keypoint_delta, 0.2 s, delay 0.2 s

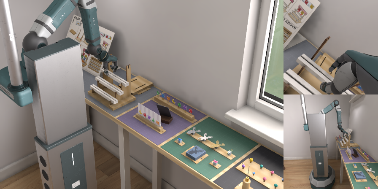R -187 1263 2220, -1 100 8, 75 -4 66, 23, tips 16 21 125, 15 73 126, 6 43 74. Base. Camera 2245, 0 54 84, 100 1 0

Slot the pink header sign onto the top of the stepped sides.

R468499505492499507491499508t500499500i500500500m500500500 B500500500
